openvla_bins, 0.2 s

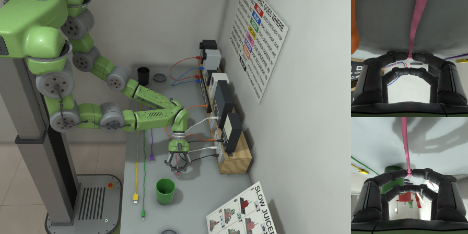R 11 247 1221, -2 100 1, 99 2 10, 6, tips 18 -10 130, 18 12 130, -18 6 129, -18 -5 129. L -35 -67 1625, -10 -10 99, -99 -2 -10, 6, tips 18 12 130, 18 -11 130, -18 -6 130, -18 5 129. Base. Camera 1070, 9 -73 -68

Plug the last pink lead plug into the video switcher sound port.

124 125 127 129 124 125 0 128 128 128 128 128 128 128 128 128 128 128 128 128 124 122 127 128 128 0 128 130 130 128 125 131 128 124 131 128 132 131 128 128 128
